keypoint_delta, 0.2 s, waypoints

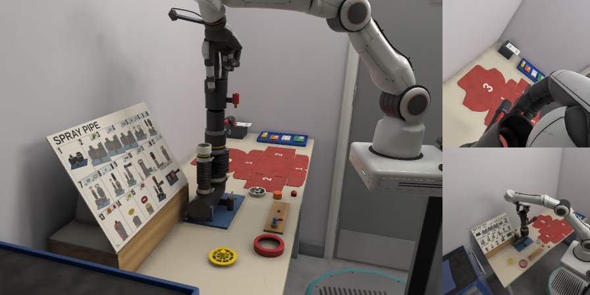R -16 161 1135, 0 100 0, 27 0 96, 67, tips 21 22 177, 34 110 178, 8 110 177, -14 61 79, -31 59 72. Base. Camera 586, 0 32 95, 100 -1 0

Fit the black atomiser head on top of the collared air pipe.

R500500500504499513496499485t504545489i498477496m500479495r500500499l501500501 B500500500
